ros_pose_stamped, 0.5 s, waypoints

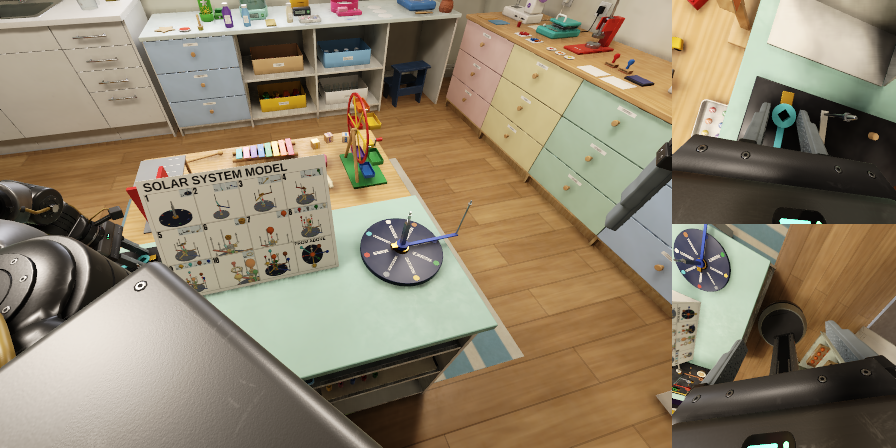R 441 -120 471, 0 0 -100, 0 -100 0, 110. L 183 743 25, 38 -25 -89, -56 -83 0, 38. Base. Head 36 48. Camera 114 47 684, 54 39 -74, 59 -81 0
right_pose: {position: {x: 0.4410, y: -0.1202, z: 0.4713}, orientation: {x: -1.000, y: 0.000, z: 0.000, w: 0.000}}
right_gripper: {position: 0.1100}
left_pose: {position: {x: 0.1834, y: 0.7432, z: 0.0253}, orientation: {x: 0.930, y: -0.284, z: 0.224, w: 0.068}}
left_gripper: {position: 0.0379}
base: {forward: 0.0000, left: 0.0000, turn_left: 0.000}
head: {pan: 0.629, tilt: 0.839}

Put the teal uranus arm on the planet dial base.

right_pose: {position: {x: 0.4412, y: -0.1202, z: 0.4712}, orientation: {x: -1.000, y: 0.000, z: 0.000, w: 0.000}}
left_pose: {position: {x: 0.1834, y: 0.7437, z: 0.0285}, orientation: {x: 0.930, y: -0.284, z: 0.224, w: 0.068}}
left_gripper: {position: 0.0209}
